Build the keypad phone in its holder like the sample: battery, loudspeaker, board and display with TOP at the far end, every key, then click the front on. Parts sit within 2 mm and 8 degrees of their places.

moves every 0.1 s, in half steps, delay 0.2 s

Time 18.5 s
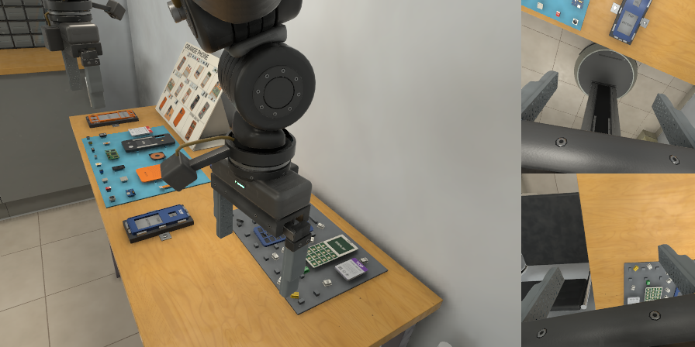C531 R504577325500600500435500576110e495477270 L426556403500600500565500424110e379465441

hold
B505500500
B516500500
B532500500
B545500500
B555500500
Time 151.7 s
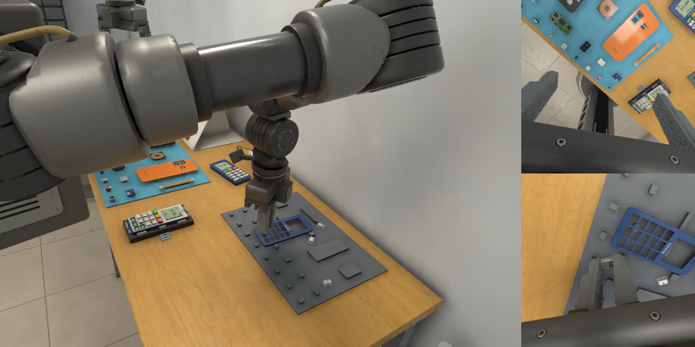C531 R508619391501600500540500592013e538516348 L424556466500600500589500455110e367473489

R366504517499448502500
R366506517500450500500
R363506518500448500500e407508617
R365506519500448500500
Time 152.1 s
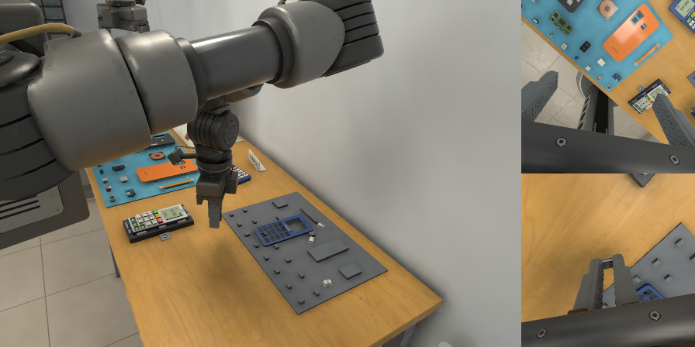C531 R481620395501600499505500600013e528518368 L424556466500600500589500455110e367473489

R375504517499448502500
R390504514499448502500
R416506511500454500500
R436514508502464501500
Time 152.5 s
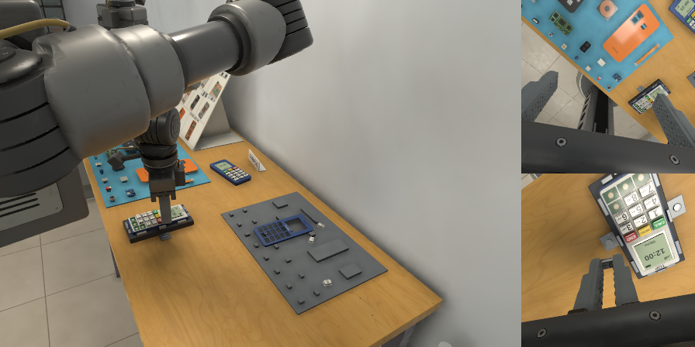C531 R455621398501600499470501595013e508520390 L424556466500600500589500455110e368473490

R460520504502478501500
R481522502499488502500
R496520500
R500516500
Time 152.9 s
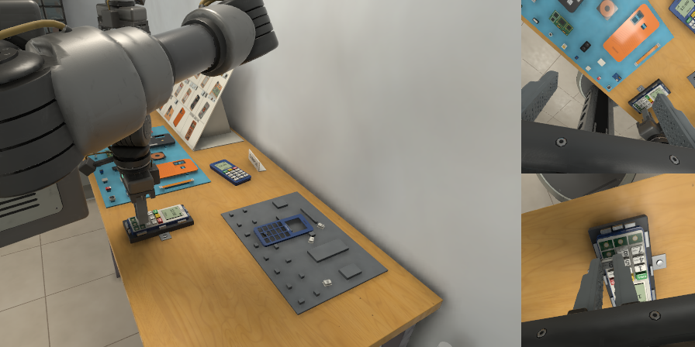C531 R443624400501600500449500586013e496523399 L424556466500600500589500455110e368473490

R502510501
hold
hold
hold
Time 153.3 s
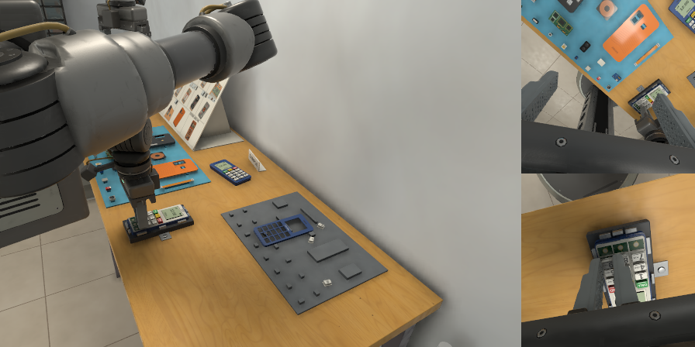C531 R443626400500600499448501586013e495526399 L424556466500600500589500455110e368473490

hold
R501500498500500500506
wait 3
R500498500
R500488500
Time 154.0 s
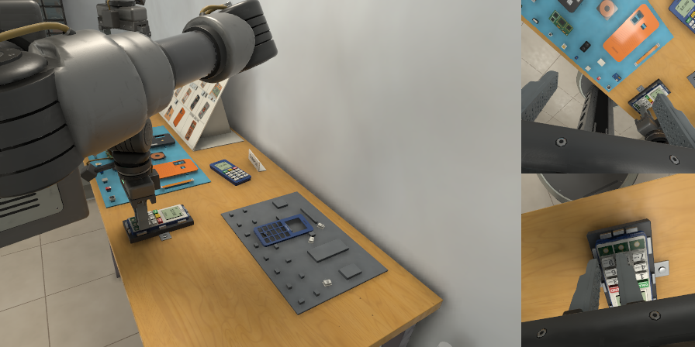C531 R443626400500600499449501586019e495526399 L424556466500600500589500455110e368473490

R503476499500504500497
R516474499500518500500
R536480500500536500500
R562488498500560500500e555482463
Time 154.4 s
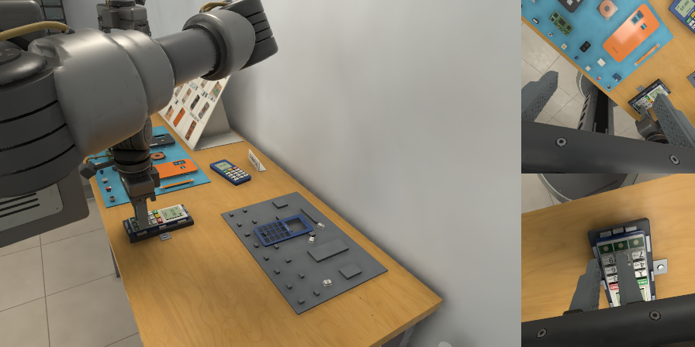C531 R443624400500600499449501586018e496524399 L424556466500600500589500455110e368473490

R584494498500578500500
R608494499500586500500
R626494499500588500500
R636492497501588498497
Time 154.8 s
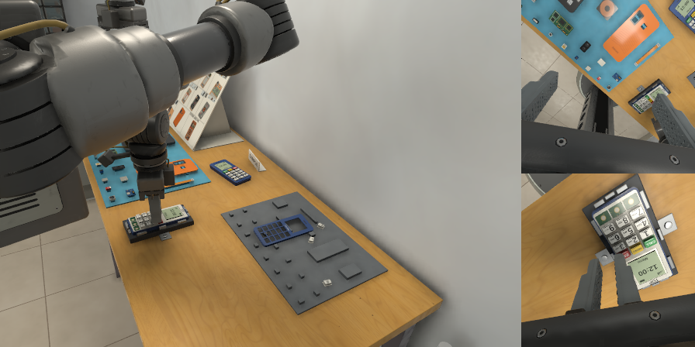C531 R454621400500600499483501599016e506521392 L424556466500600500589500455110e368473490

R639494496501590498500
R638496498501590498500e573490400
R634498496500588500500e558494408
R636502497500588500500
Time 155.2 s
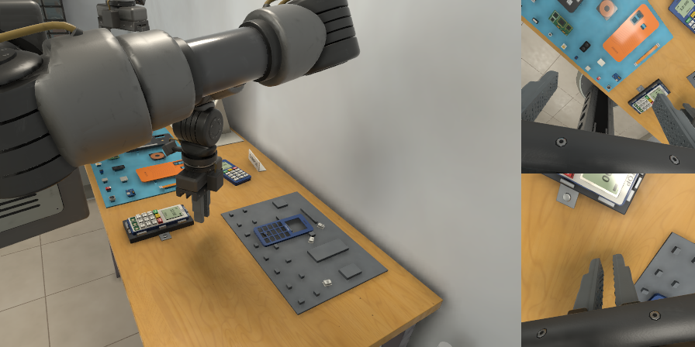C531 R480620399500600500543500590013e525519373 L424556466500600500589500455110e367473490

R635504499500586500500
R636508497500588500500
R632508497501588498500
R620512498501588498500
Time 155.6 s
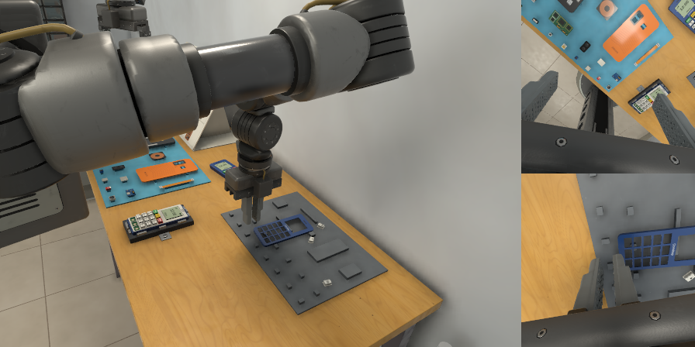C531 R507620399499600500587501549013e536519355 L424556466500600500589500455110e367473490

R599516499501584498500
R574526500500570500500
R552534499501552498500
R527526500499528497500
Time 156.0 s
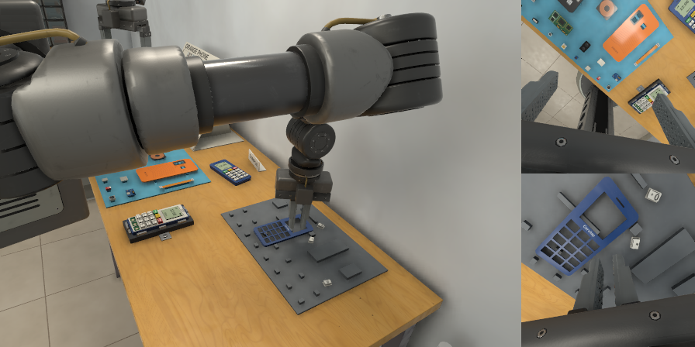C531 R528622399499600500600501498013e540524346 L425556466500600500589500455110e368473490

R509510500
R501500503500502500500
hold
hold
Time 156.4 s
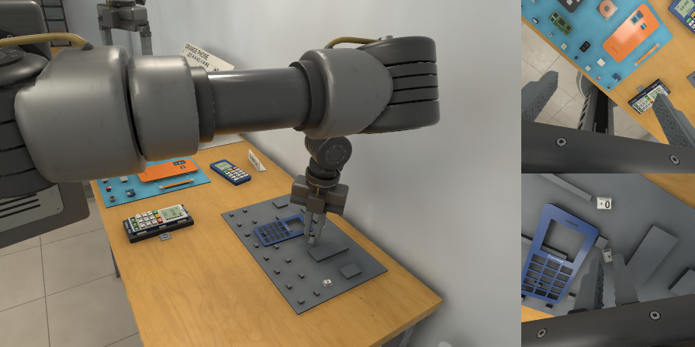C531 R538627398500600500594500467013e540528345 L425556466500600500589500455110e368473490

hold
R500514500
R500526500
R500526500e498510508
R500514500
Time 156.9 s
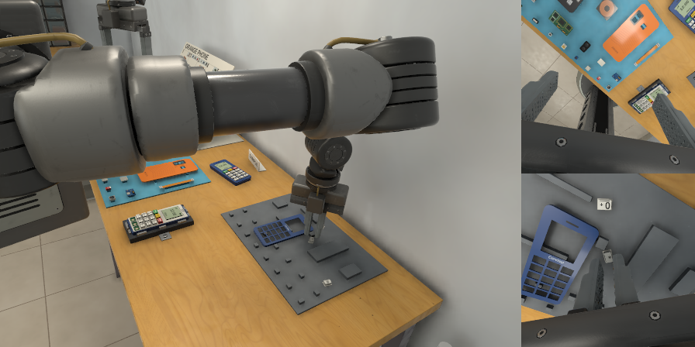C531 R538628399499600500594501466013e540529345 L424556466500600500589500455110e368473490

R500504500501502498500
R498502499501502498497
R500500500500500500500
hold
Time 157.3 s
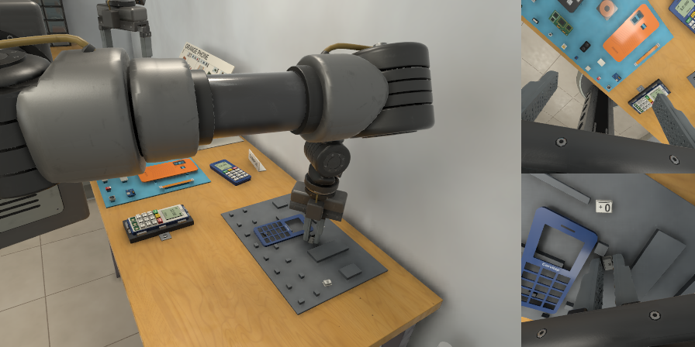C531 R538632399500600500594500466013e540530346 L424556466500600500589500455110e367473490

R500500500500500500497
hold
hold
R500498500
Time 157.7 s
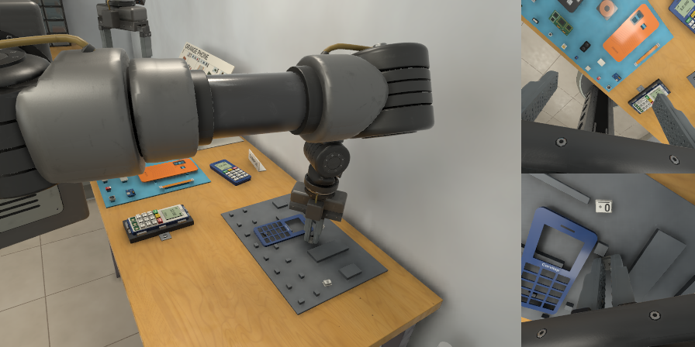C531 R538632399500600500594500466008e540530346 L424556466500600500589500455110e367473490

R500484500
R497468501
R481452502500494500500
R459448502500486500500
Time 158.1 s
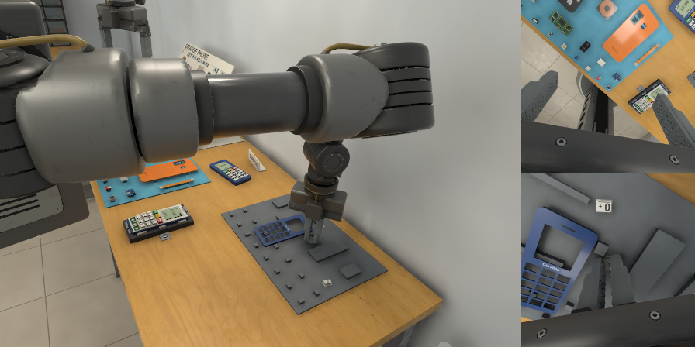C531 R538631399500600500594500466008e540530346 L424556466500600500589500455110e367473490

R433458504500478500500
R411474507500472500500
R385488509499468502500
R367490511499468502500
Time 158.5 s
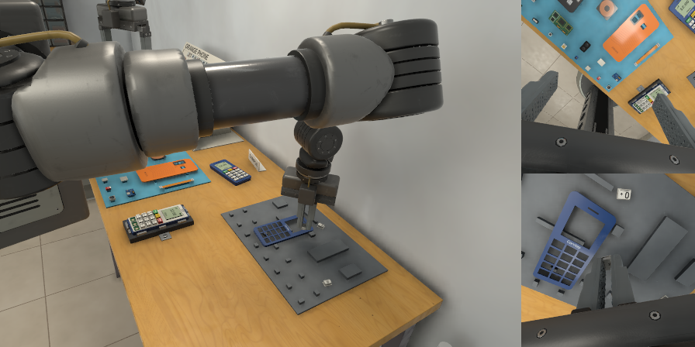C531 R533623399500600501596500471008e540524346 L424556466500600500589500455110e368473490

R353492511499468502500
R351494510500468500500e456494587
R351496510500468500500
R351498510500468500500
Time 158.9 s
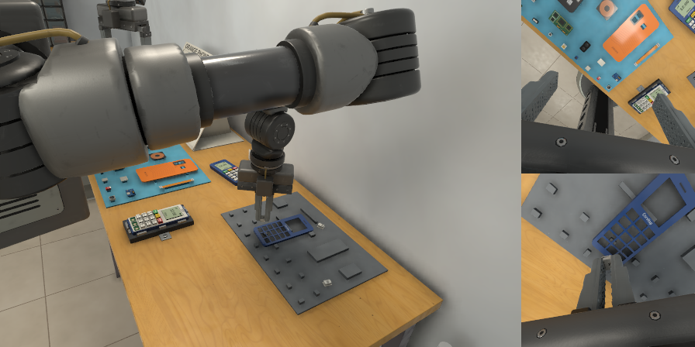C531 R506619401500600500600500495008e536522355 L425556466500600500589500455110e368473490

R353502511499468502500
R351506510499468502500
R352508508499468502500
R354506509500468500500
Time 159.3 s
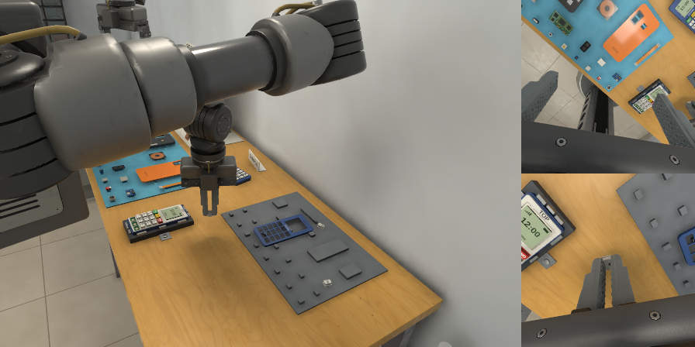C531 R477619403500600500599500517008e523523375 L424556466500600500589500455110e367473489

R372504509500468500500
R394506506500470500500
R419512504499476502500
R443518502499482502500e444514530
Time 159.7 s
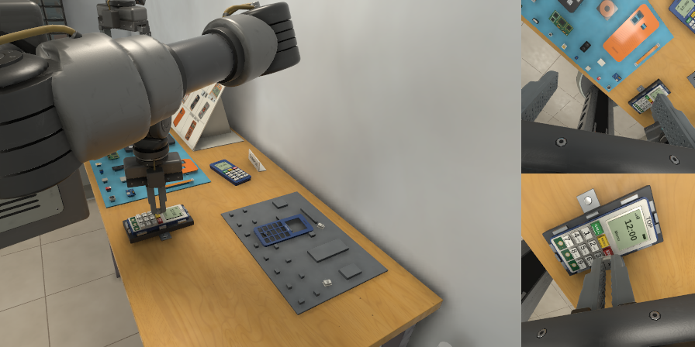C531 R449621405500600500592500539008e502526395 L424556466500600500589500455110e368473489

R470520502502488501500
R488520501
R498518499500500500500
R503514499
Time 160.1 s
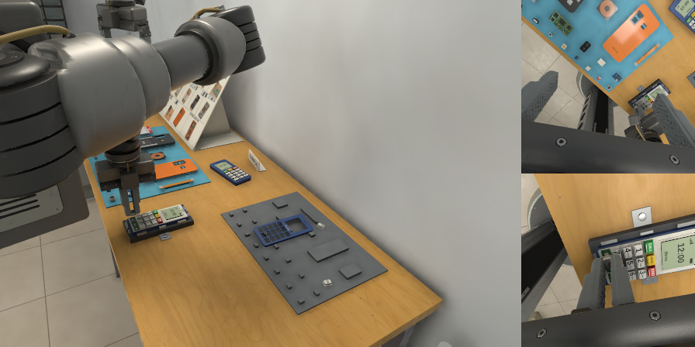C531 R436624406500600500586500551008e491529402 L424556466500600500589500455110e368473489

hold
hold
hold
R500500500
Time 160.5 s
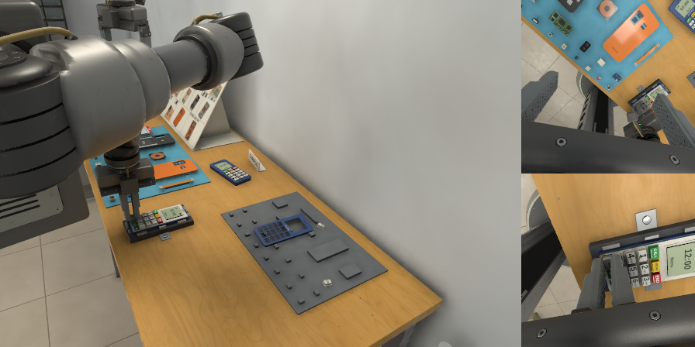C531 R436626406500600500586500551008e490531402 L424556466500600500589500455110e367473490

R500502500500500500505
hold
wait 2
R500498500
R500486500
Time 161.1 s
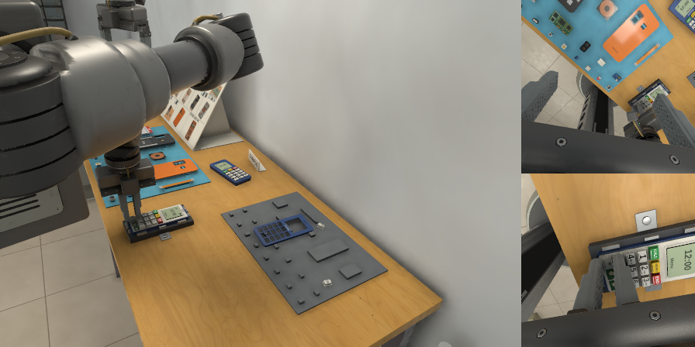C531 R436627406500600500586500551013e490531402 L424556466500600500589500455110e367473490

R503474499500502500505
R518474500500516500500
R538480501500534500500
R562490502500558500500
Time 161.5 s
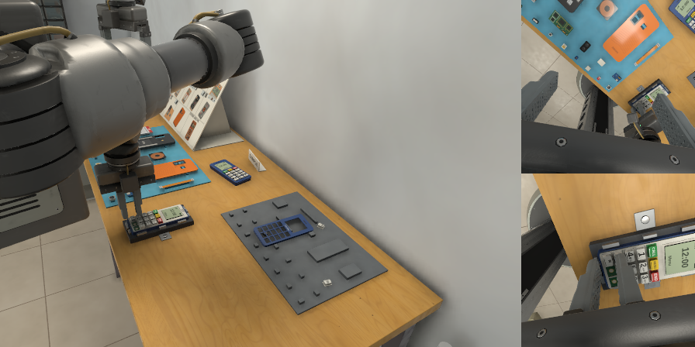C531 R436624406500600500586500550018e491529402 L424556466500600500589500455110e367473490

R585494505500576500500
R609496506500586500500
R629494507500588500500
R636494506500588500500e601488412
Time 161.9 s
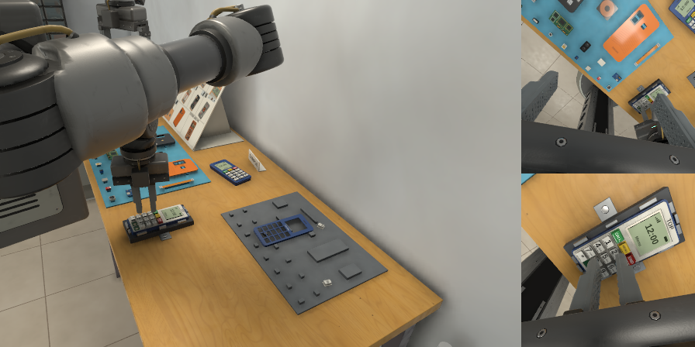C531 R447621406500600500598500518018e501527396 L424556466500600500589500455110e367473490

R640494506500588500500e588486410
R638494507501586498500
R638496507501586498497
R638500507501586498500
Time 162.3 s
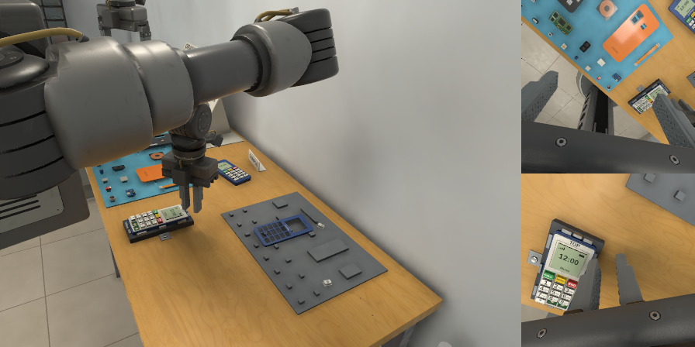C531 R473620408499600500591501458018e520525379 L425556466500600500589500455110e367473489

R639502508500588500500
R638504507500586500500
R638506507500586500500
R638506507501586498500
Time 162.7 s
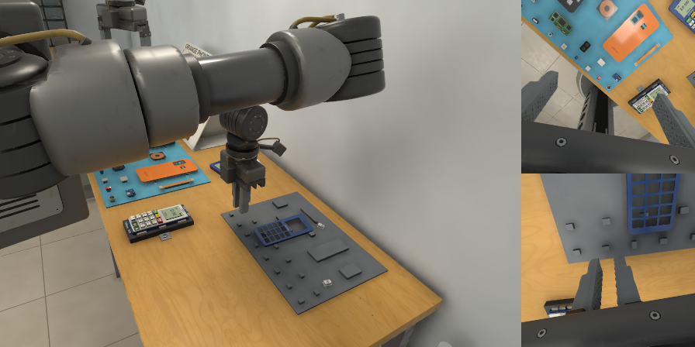C531 R500620409500600500551501414015e532526363 L424556466500600500589500455110e367473490

R635506508501588498500
R620510507501588498500e506512488
R600514506500584500500
R576526505501570498500
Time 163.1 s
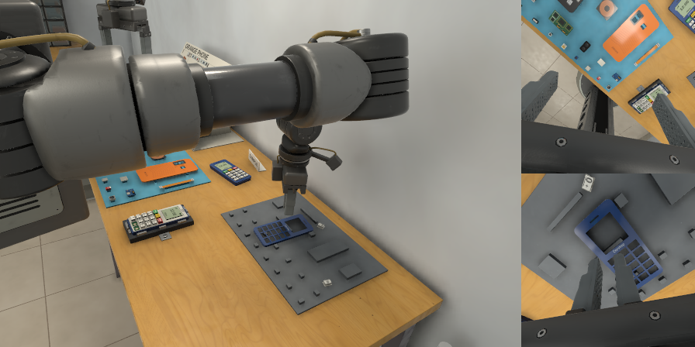C531 R528621411500600501494501400015e536529355 L424556466500600500589500455110e367473490

R552536504501552498500
R528528503501528498500
hold
hold
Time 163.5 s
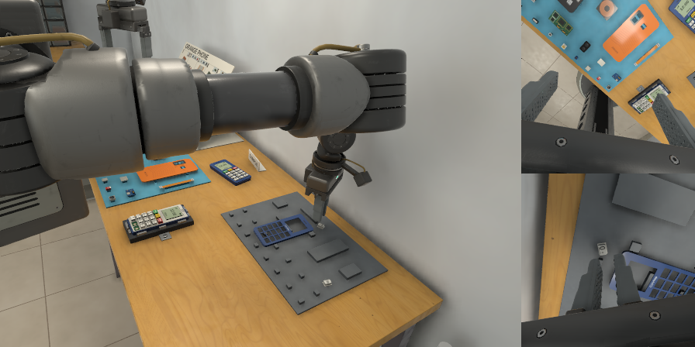C531 R544626412500600501447501415015e536534355 L424556466500600500589500455110e368473490

hold
R500500500
R500508500
R501522498
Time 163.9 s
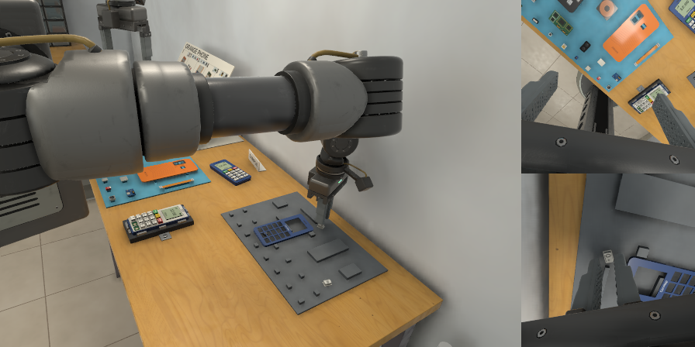C531 R545627412500600501444501417015e536535355 L424556466500600500589500455110e368473490

R501528498
R500520500
R498510499
hold
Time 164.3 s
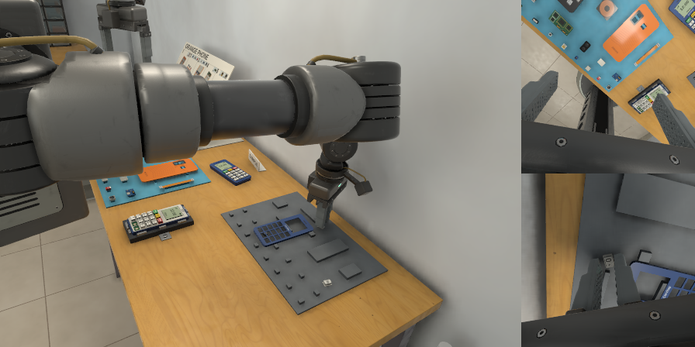C531 R546630412501600501444501417015e536537356 L424556466500600500589500455110e368473490

R500500500500500500497
hold
hold
R500500500500500500497
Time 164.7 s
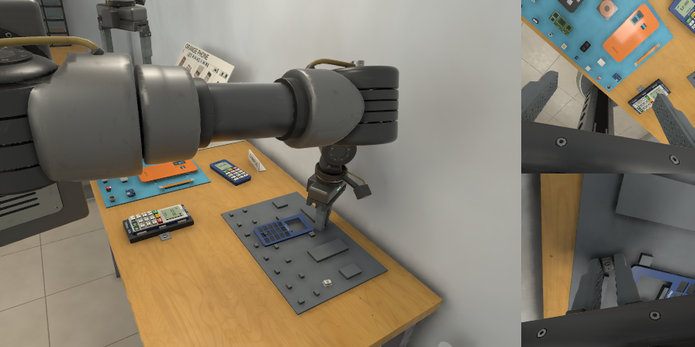C531 R545632412500600501444501417015e536538356 L424556466500600500589500455110e368473490

hold
R498500499500500500497
hold
hold
